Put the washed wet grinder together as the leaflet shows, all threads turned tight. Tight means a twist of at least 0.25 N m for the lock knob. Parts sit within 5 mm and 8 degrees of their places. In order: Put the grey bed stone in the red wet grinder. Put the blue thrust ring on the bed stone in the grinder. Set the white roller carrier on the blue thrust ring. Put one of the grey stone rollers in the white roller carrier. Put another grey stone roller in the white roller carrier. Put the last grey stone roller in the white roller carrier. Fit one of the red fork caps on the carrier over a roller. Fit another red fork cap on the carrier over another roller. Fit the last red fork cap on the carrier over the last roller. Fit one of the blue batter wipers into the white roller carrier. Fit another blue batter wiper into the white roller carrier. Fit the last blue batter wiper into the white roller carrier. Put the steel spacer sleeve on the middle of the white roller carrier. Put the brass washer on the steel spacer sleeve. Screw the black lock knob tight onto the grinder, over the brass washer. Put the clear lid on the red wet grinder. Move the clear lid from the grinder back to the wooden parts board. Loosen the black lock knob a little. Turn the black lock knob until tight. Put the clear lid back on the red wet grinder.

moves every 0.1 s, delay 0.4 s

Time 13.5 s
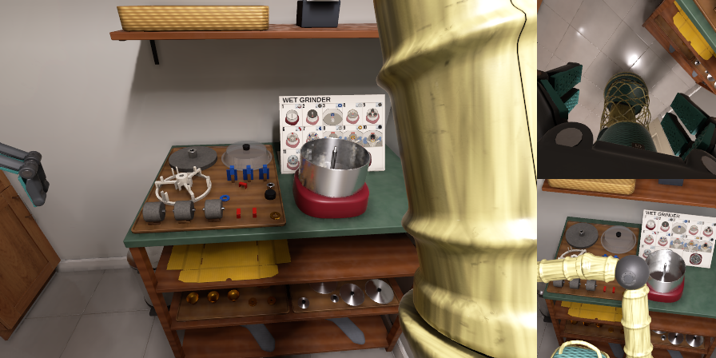C533 R405555313500600500588500547112e522468319 E472534

hold
B503500503
B510500510
B520500519
B531501528
R498501501 B540501537
B548502544
R498500500 B555503551
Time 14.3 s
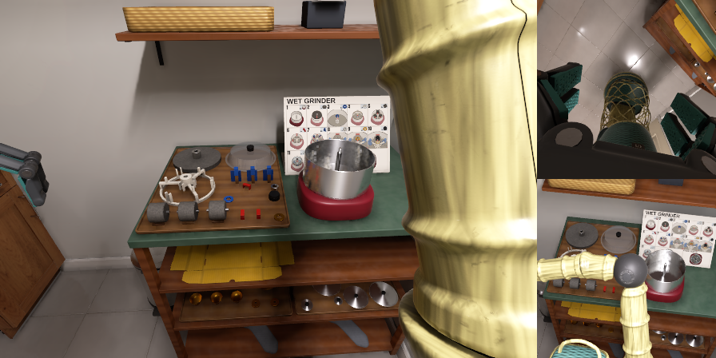C533 R405555313499600500588500547112e523468319 E472534

B561503555
B564503557
B566504560
R500500498 B567504562
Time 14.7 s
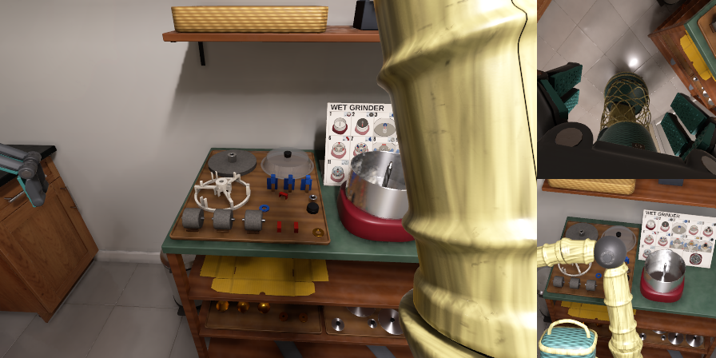C533 R405555313499600500588501547112e525468316 E472534

B566504559
B563503556
B558503551
B552502547
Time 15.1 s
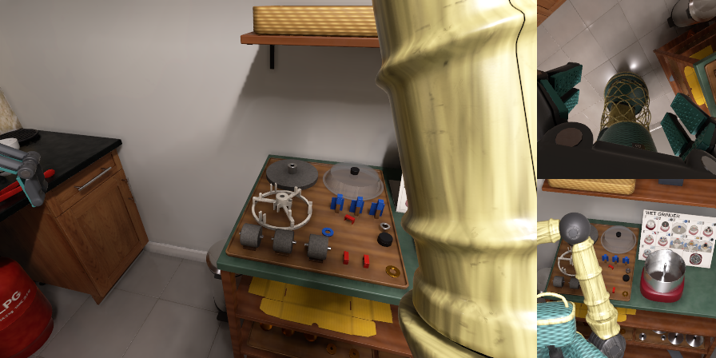C533 R405555313500600500588501547112e521468319 E472534

B544502540
R501499499 B535501533
B526501523
B516501514
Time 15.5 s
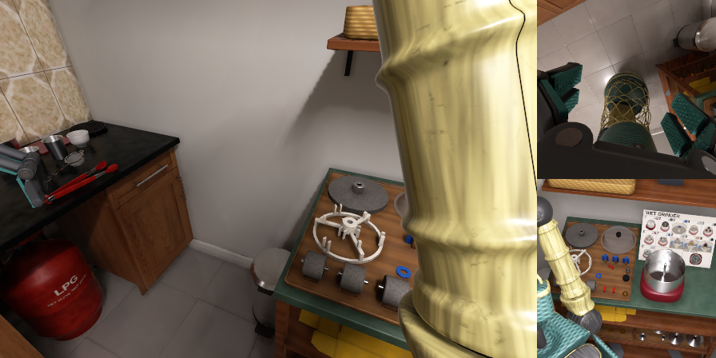C533 R405555313500600500588500547112e525468316 E472534

R502499500
R502499499 B500501496
B499501488
B499501480
